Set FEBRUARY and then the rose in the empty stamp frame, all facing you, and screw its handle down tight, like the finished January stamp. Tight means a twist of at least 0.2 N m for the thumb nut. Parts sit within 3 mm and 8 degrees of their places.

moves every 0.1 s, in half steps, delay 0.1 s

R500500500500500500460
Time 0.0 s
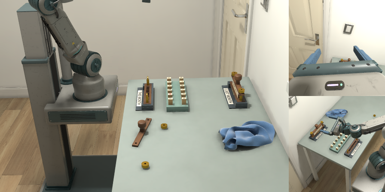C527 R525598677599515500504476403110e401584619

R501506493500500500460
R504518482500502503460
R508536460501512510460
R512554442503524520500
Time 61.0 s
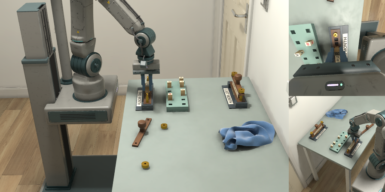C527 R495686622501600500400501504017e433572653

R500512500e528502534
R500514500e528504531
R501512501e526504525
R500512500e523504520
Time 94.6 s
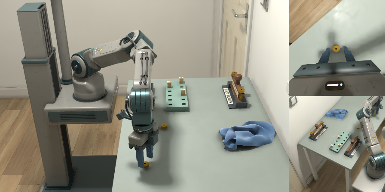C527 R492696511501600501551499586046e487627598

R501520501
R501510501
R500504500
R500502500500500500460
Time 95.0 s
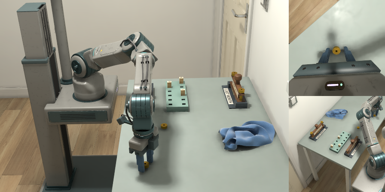C527 R492700511501600501551499586046e488628597

R500500500500500500460
R500500500500500500461
hold
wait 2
R500484503e503496508
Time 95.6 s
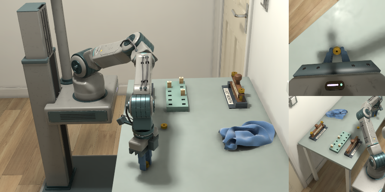C527 R492700511501600501551499586025e488628597

R500470508e503488511
R500462523500494500500e506474525
R499466541500486500500
R499472566500464500500
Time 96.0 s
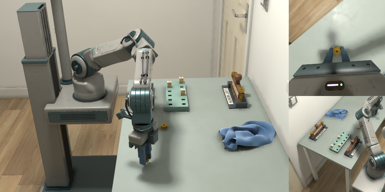C527 R491695513501600501549499587025e489626599

R500478591500442500500
R501480605499422501500e506422593
R501480613499410501500e496420598
R501478616499404501500e481418596
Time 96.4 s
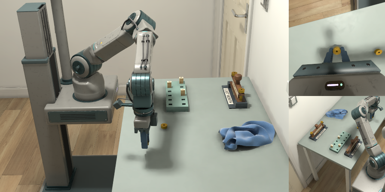C527 R492691531501600500508500600025e490612614

R499480617500404500500e464416594
R499480617500404500500e450418588
R499480617500404500500e437422584
R501478616500404500500e425426578
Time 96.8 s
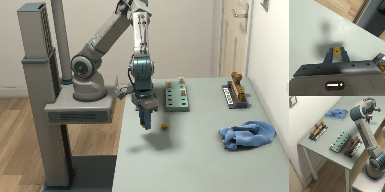C527 R492687555501600500444501583025e484596633

R501478616500404500500e414432570
R499478615500406500500e403438561
R499480615500406500500e393446551
R499480615500406500500e384452537
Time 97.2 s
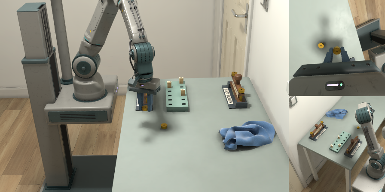C527 R492683578501600499405501531025e467581648

R499480615500406500500e378460523
R501478613501410499500
R499480609501418499500
R499486589501442499500
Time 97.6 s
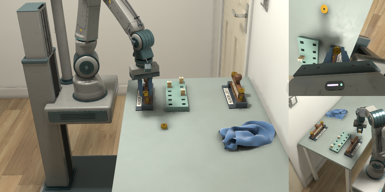C527 R493679601501600500406501467025e443573654

R499494564500468500500
R502506538501488501500
R500514520
R500512508
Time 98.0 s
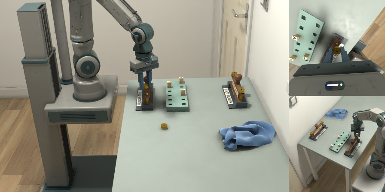C527 R493679613501600500415501447025e430572653

R499506501
hold
hold
hold
hold
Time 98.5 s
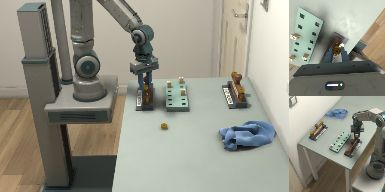C527 R493680614501600500415501448025e431572653

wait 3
R501500499
R504504496
R504506493
R503506492
R503506492
